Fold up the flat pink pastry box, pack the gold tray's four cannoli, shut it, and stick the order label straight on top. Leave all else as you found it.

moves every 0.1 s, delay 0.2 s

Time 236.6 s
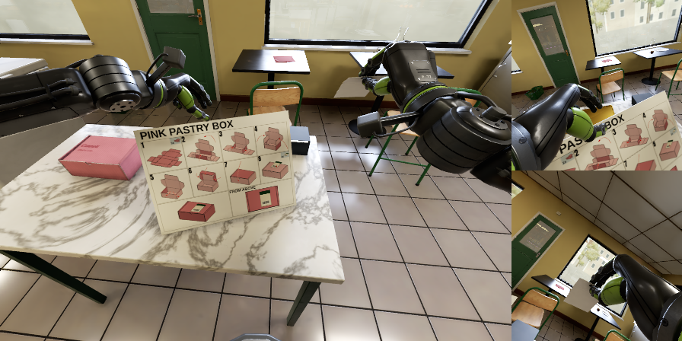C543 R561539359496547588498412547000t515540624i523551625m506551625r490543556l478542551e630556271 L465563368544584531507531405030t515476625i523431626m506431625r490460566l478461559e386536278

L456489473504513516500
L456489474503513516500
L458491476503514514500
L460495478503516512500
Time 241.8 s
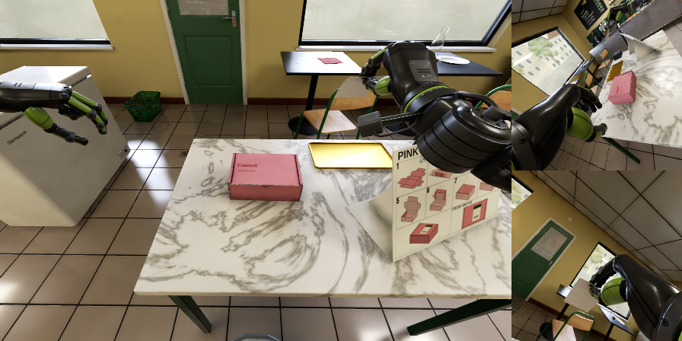C543 R562539360496547588498412547000t515540624i523551625m506551625r490543556l478542551e630556271 L414564344533593518420538454031t515476625i523430625m506430625r490460566l478461559e373549256

B501507499
hold
hold
hold
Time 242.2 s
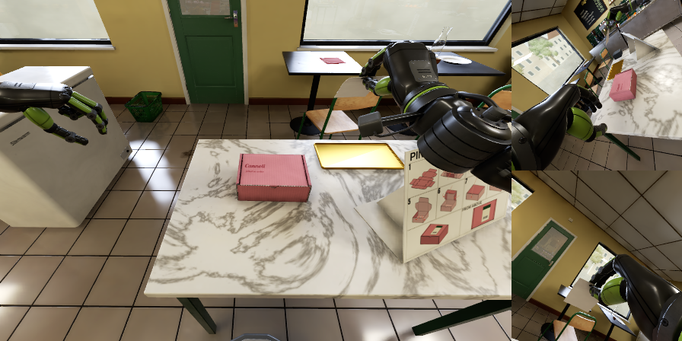C543 R562539359496547588498412547000t515540624i523551625m506551625r490543556l478542551e631556271 L414564344533593518420538454031t515476625i523430625m506430625r490460566l478461559e374549256

hold
hold
hold
hold
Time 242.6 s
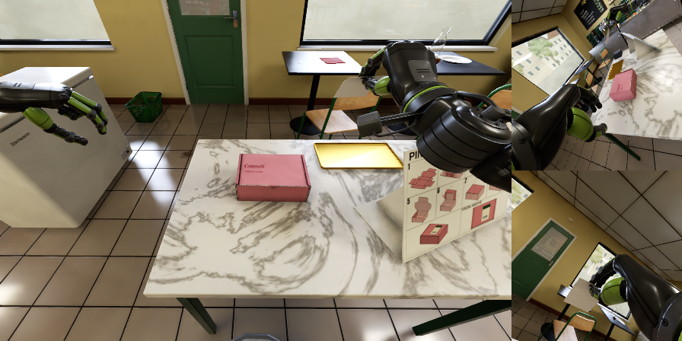C543 R561539360496547588498412547000t515540624i523551625m506551625r490543556l478542551e630556271 L414564344533593518420537454031t515476625i523430625m506430625r490460566l478461559e373549256

hold
R491509502500500501500 L519507509500502500500t500494500i500505500m500505500
R481518506500499502500 L537516519501504499500
R478523509500499503500 L544520524501504499500t500494500i500505500m500505500
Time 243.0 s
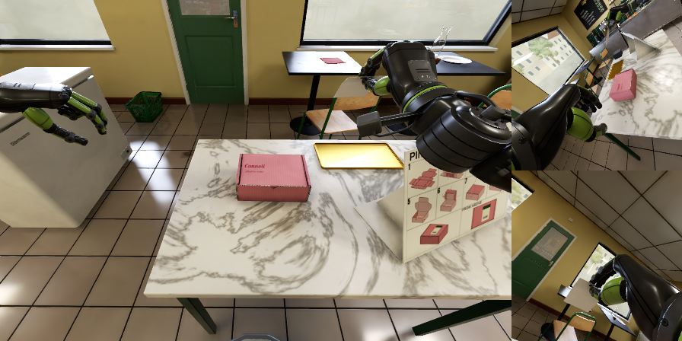C543 R561539360496547588498412547000t515540624i523551625m506551625r490543556l478542551e630556271 L414564344533593518420538454031t515476625i523430625m506430625r490460566l478461559e374549256

R478523509500499503500 L544520524500504499500t500495500i500505500m500505500
R478521507500499502500 L543519522501504499500t500495500i500505500m500505500e514499531
R478521506500499502500 L543518521501504499500t500495500i500505500m500505500e516498530
R478522506500499503500 L543518521501504499500t500495500i500505500m500505500
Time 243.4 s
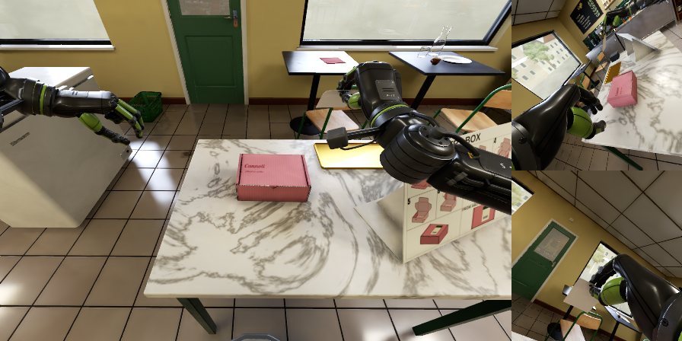C543 R550550363493547588501412547000t515540624i523551625m506551625r490543556l478542551e623563282 L433574355535592516417538460016t515468625i523437626m506437625r490460566l478461559e379549271

R479522507e484513517 L543519522501504499500t500495500i500505500m500505500
R480523508501500502500e483513516 L543519523501503499500t500495500i500506500m500505500e524512533
R480523507501499502500 L543518523501503499500t500494500i500506500m500506500e526515532
R481524506500499502500 L542518522501504499500i500506500m500506500e529520532
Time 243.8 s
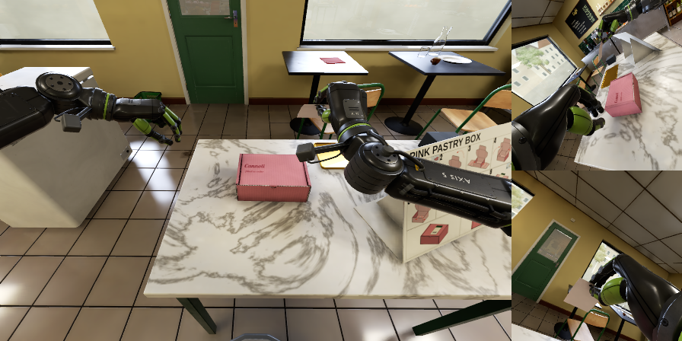C543 R540560367491547588503412547000t515540624i523551625m506551625r490543556l478542551e616569290 L452583366537592514415540465004t515462625i524443626m506443626r490460566l478461559e389551285

R483525506 L543518522501504499500t500491497i499504498m500504498r500500499e533518531
R485527506500500501500e491511507 L543520521501504499500t501481492i498509496m499508495r500500497l501500498e536515529
R486528505e486517506 L543520520501503499500t501483493m499507496
R487528505e486521504 L542520518501502499500t501489496i499506498m499505498r500500497l501499497
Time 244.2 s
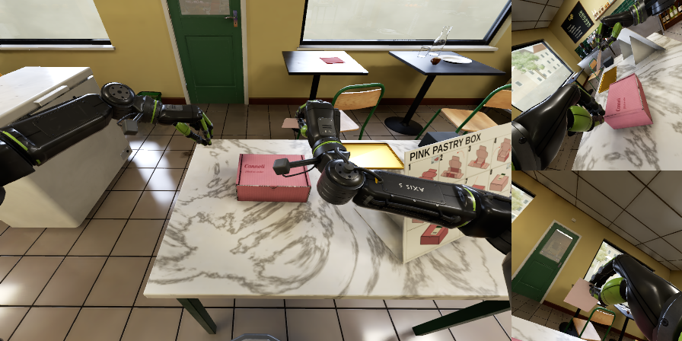C543 R532571370489546588505412547000t515540624i523551625m506551625r490543556l478542551e609575294 L471592376539591512414541471000t515457624i523449625m506449625r490460565l478461559e403558299

R487530505e486520504 L543523516t500497500i499502500m500502500r500500497l501499497e541521520
R488528505e486516504 L543523514t500497499r500500497e542520517
R489527505e487515503 L540524511501500500500i499502499m500501499r500499498l500500498e541515514
R493516502 L524514506t501497498i500502499m500501499
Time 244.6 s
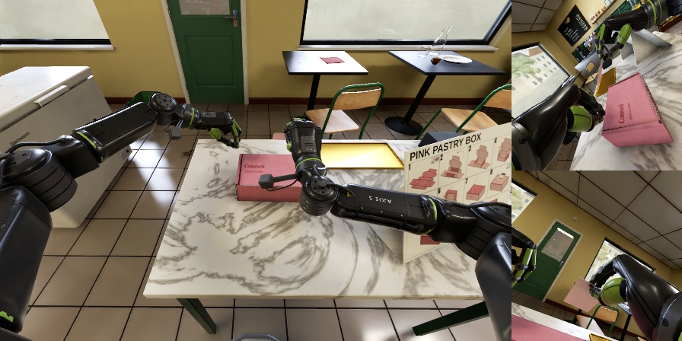C543 R526584373489546588505412547000t515540624i523551625m506551625r490543556l478542551e603584296 L490602385541591511413542473000t515456624i524448626m506449625r490460561l479460556e421566308

L508504501r499499500l499500500
Lt501496498l500500501
R500498499 Lt500495499i499503499m500502499
R500499500 Ll501500500
